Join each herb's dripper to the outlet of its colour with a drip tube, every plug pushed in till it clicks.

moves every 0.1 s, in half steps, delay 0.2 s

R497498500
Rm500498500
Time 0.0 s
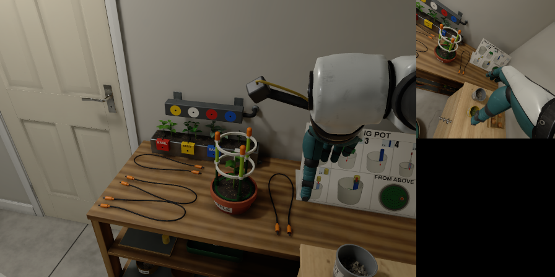C533 R544579349500600500544500590096t515488623i521606624m504606625r487607622l472604602e523517249

Ri498500500m500481499r500489501l500498501
Ri496500500m500456485r500458494l502476507
Ri495500500m502445462r502437467l506446496
Rm502460457r503450448l507440468
Ri498500500m502483470l505463455
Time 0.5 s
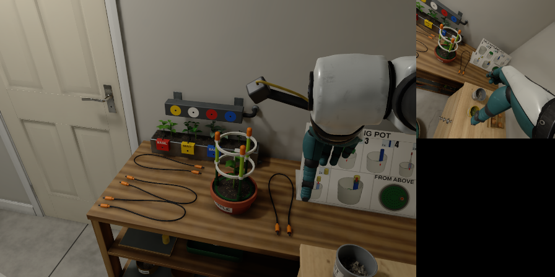C533 R544579349500600500544500590091t515488623i519605624m504583622r487589622l472597606e523517249

Rr501497480l501490465
Rm500499494l500500486
Rm500500495r500501495l500501494
B502500503
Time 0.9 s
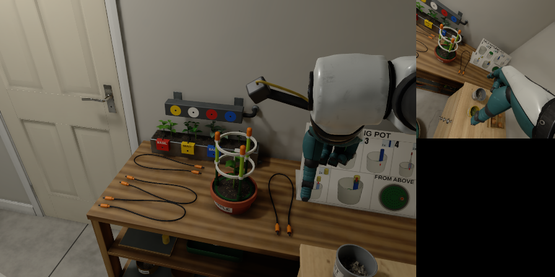C533 R544579349500600500544500590071t515488623i515605624m506543579r490539571l479538566e523517249

Rr500500498 B507501511
Rr500500499 B515503521
B522505531
B528507540
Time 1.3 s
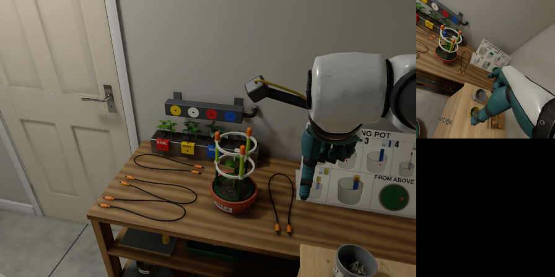C533 R544579350500600500543500590072t515488623i515605624m506543574r490540566l478539560e524517252

B534508550
B539509557
B543510562
B546512566
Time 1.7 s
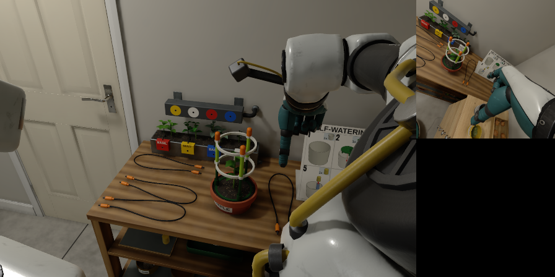C533 R537579375500600500532500595072t515488623i515605624m506543574r490540566l479539560e529517275

R496496502 B548512569
B547512570
B547512570
B546512568
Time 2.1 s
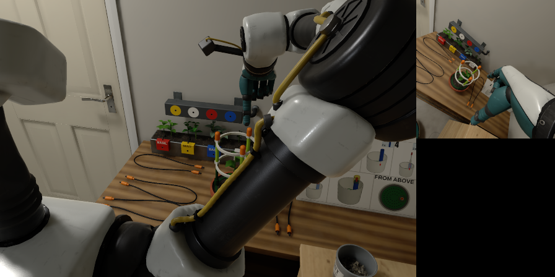C533 R520579413500600500513500599072t515488623i515606624m506543574r490540566l479539560e532517313

B544511564
B540510557
B536509552
B529507543
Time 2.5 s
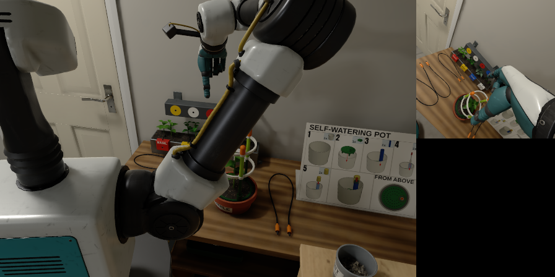C533 R494579449500600500492500600072t515488623i515606624m506543574r490540566l479539560e527517352

B523505534
B517503524
B510502514
hold
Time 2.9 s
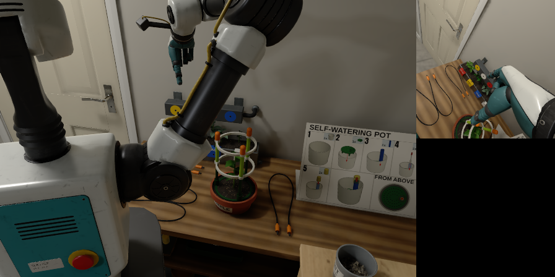C533 R473579468500600500478500598072t515488623i515606624m506543574r490540566l479539560e519517376

hold
hold
hold
hold
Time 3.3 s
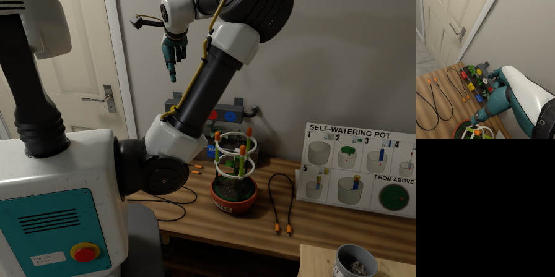C533 R469579471500600500476500597072t515488623i515606624m506543574r490540566l479539560e518517381

hold
hold
hold
hold
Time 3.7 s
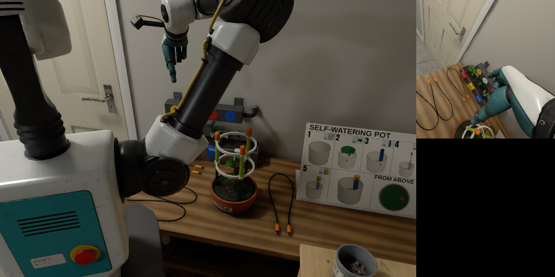C533 R469579471500600500476500597072t515488623i515606624m506543574r490540566l479539560e517517381

R499496502495506509500t500509502i500492502
R499494507489514519500t500512501i500489501
R502494513485520527500t500513501i500487501
R503494515480522533500t500509497i500489493
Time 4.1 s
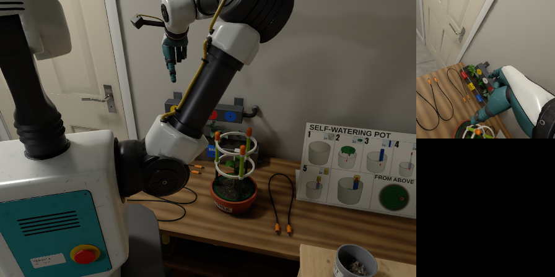C533 R469579471497600499478501597068t515490624i515603624m506543574r490540566l479539560e518517382

R503496518473526538500t500509492i500488487
R502496520469530542500t500512484i500488484
R500496521468530544500t501510485i501490489
R502496520468528544500t501511490i501490495
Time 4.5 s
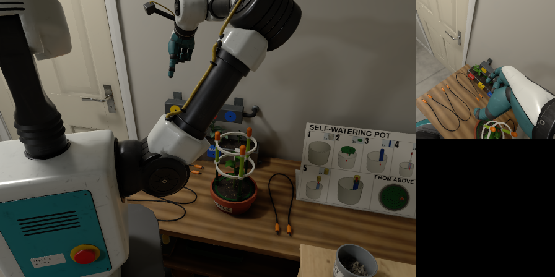C533 R469578474473595486492512599043t515506622i515584619m506543574r490540566l479539560e523522387

R503496521467528545500t501511496i501491499
R503498521465528544500t501510499i501495500
R504498520464528543500t501508500i501495500
R503498518464528545500t500502498i501493497m500500499r500500499l500500499
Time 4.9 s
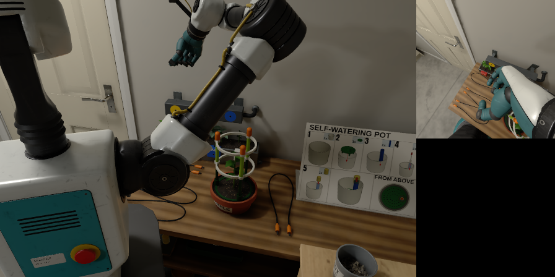C533 R469577478439575475506536593022t517520607i517571608m506543574r490540566l479539560e528530393

R503498515464526545500t499497500i500497500m500501500r500501500l501500500
R502498513462524544500t499500500r500500501
R502496513462524544500t500502500i500498500m500500501r500500501
R501496511462522544500t502513495i503487494m500500498r500500498l500500498
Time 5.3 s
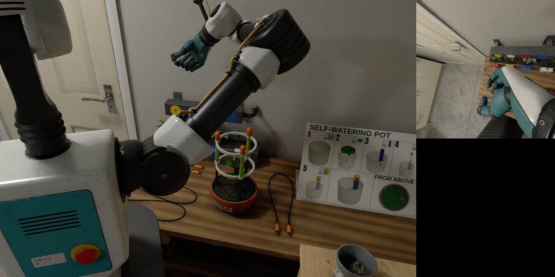C533 R469576482414544473507561579013t517526606i518564607m506543573r490540566l479539559e533538398

R499498507462522544500t501502500i500501500m500500501r500500499l499500500
R497498503459522544500m500500501
R499498502459520544500r500500501l500500501
R499498502461520543500
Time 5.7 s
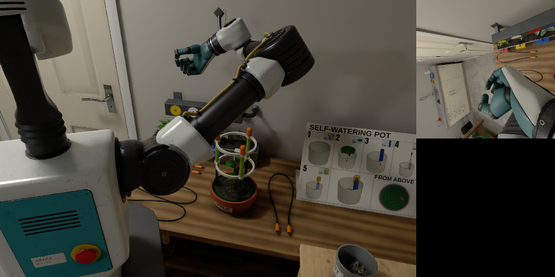C533 R470574486402506482495582558003t518533604i519558605m506544573r490540565l479539559e538546401

R499500502461520543500t500499500
R502502501459520544500
R502504501459522544500
R504506501461522543500
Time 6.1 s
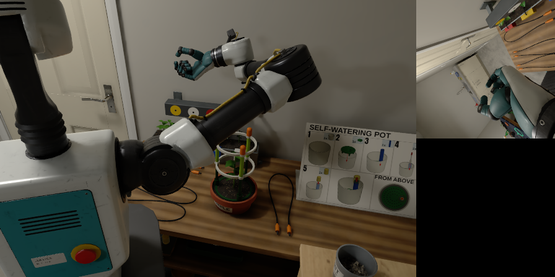C533 R470573487404471501473590534011t518529606i518566608m506544574r490540566l479539560e543555400

R504508501461522543500
R506512502464524543500
R505514504464526543500
R505514507465526541500
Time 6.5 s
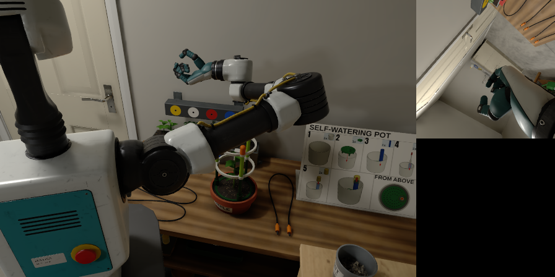C533 R472574489421446528448584514011t518529606i518566608m506544574r490540566l479539560e550568396

R506514508469526536500
R505514510473526532500
R502512510477524530500
R501510508479522527500
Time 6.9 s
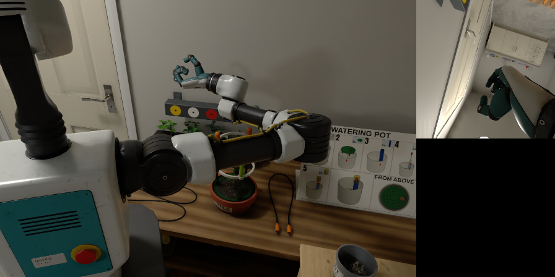C533 R475577492447436556426567507011t518529606i518566608m506544574r490540566l479539560e554591390

R498512509479522527500
R498510509479520527500
R496510507478520526500
R496508505478520529500
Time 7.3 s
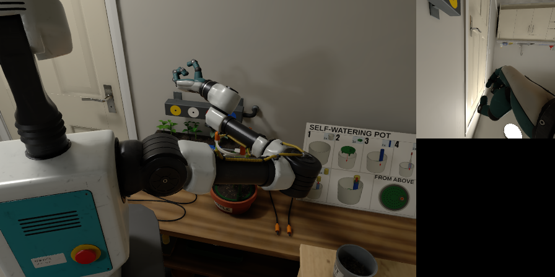C533 R477580494472438573415551511011t518529606i518566608m506544574r490540566l479539560e550614388

R495508503478520529500
R493510502477520530500
R493514499473520538500
R492518493471522543500
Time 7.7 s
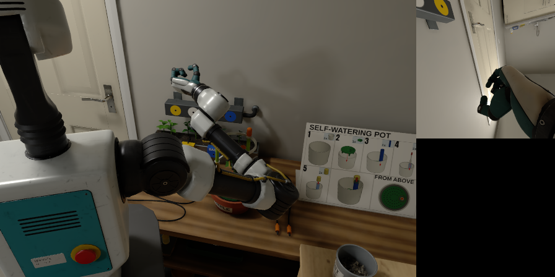C533 R478583496496447585408534517011t518529606i518566608m506544574r490540566l479539560e539634390

R493524489468522549500
R496530486467522551500
R499538483470520553500
R504546480474520554500
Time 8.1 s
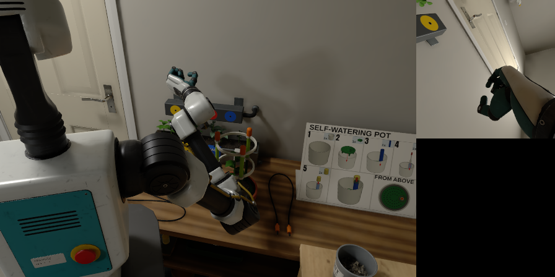C533 R478588495523469592404509527011t518529606i518566608m506544574r490540566l479539560e515653394

R512558476479522556500
R519566472482524555500
R524576463489524553500
R528582458494524550500
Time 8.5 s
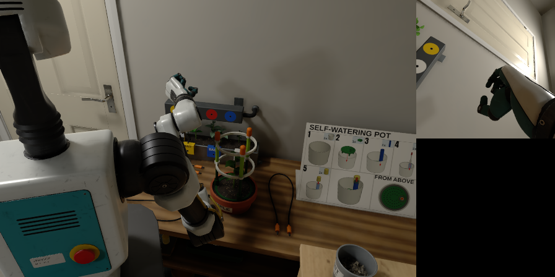C533 R481600491543501590412478542011t518529606i518566608m506544574r490540566l479539560e494663390

R522578456497520540500
R516574456500516531500
R511564457499514526500
R507556458497512521500
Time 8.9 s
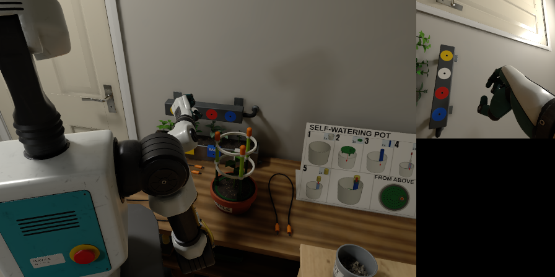C533 R487618482553523582433453557011t518529606i518566608m506544574r490540566l479539560e489668372

R504552459499510520500
R502550457497510519500
R504548459496510517500
R504548459494512519500
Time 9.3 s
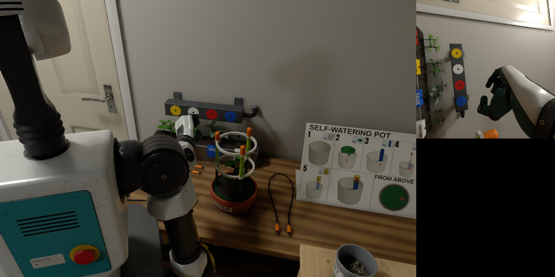C533 R489632473555533577447443563011t518529606i518566608m506544574r490540566l479539560e490668355

R504550456496512520500
R505552454497514519500
R508556451497516519500
R510562448497518521500
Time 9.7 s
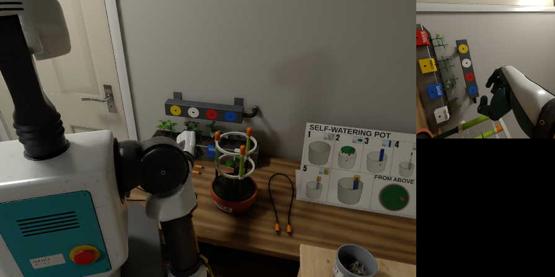C533 R490643463556543571461438568011t518529606i518566608m506544574r490540566l479539560e490665341

R516568445500520524500
R521574444503522524500
R527576447509520523500
R532572451515516526500
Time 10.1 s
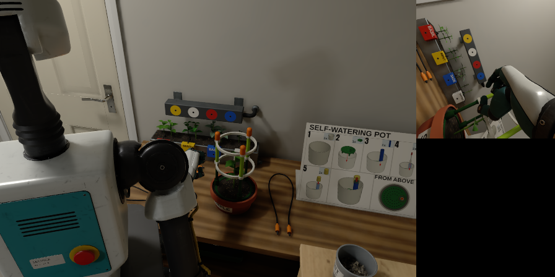C533 R493657451557553563480434573011t518529606i518566608m506544574r490540566l479539560e493660328

R542568460515510531500
R550564469516504537500
R555554482512498542500
R555542494505496544500
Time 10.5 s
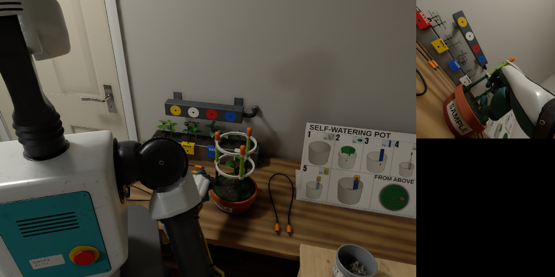C533 R500673440553558562501426568011t518529606i518566608m506544574r490540566l479539560e504652321

R546528502499496538500
R531518503495498530500
R513508503496500517500
hold
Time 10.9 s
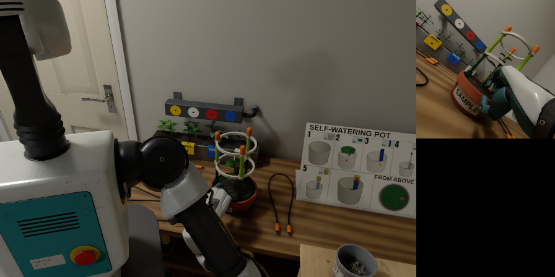C533 R511684438533567566522426564011t518529606i518566608m506544574r490540566l479539560e524641325

hold
hold
R499498502
R502502501t499494501i499506500
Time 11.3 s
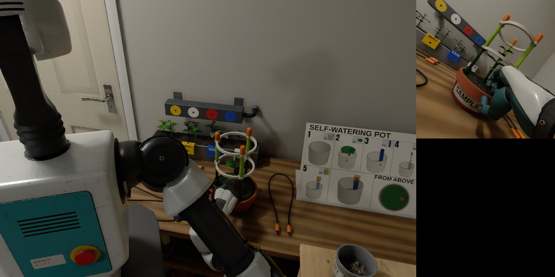C533 R513685438527571565528430565011t518529606i518566608m506544574r490540566l479539560e528639326

R502508501
R502514501t499495500
R499520502i500501500
R497522500
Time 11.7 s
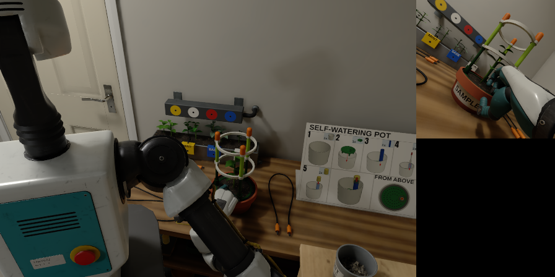C533 R514686438528571565527429565018t517524607i517570608m506544574r490540566l479539560e528639326

R496516502
R497512497
R497504492
R496500486500498500500
